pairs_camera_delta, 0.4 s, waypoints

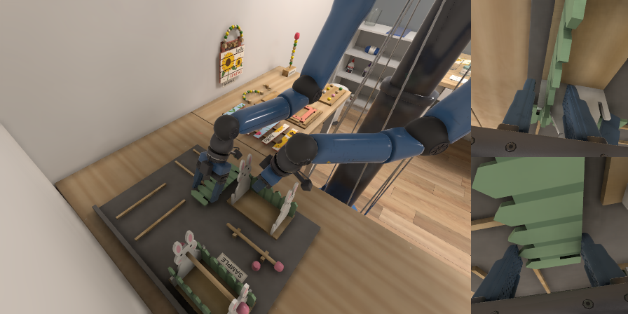R -97 109 723, -33 86 40, 76 49 -43, 72. L 82 84 718, -34 46 82, -65 51 -56, 36. Base. Camera 1438, 5 -71 -70

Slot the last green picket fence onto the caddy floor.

R: position x=-34 y=-82 z=-117 rotation rx=-3.9 ry=+17.2 rz=-2.2 grip=-10 | L: position x=+27 y=-60 z=-98 rotation rx=+10.5 ry=-21.8 rz=-10.3 | base forward=+0 left=+0 turn_left=+0.0
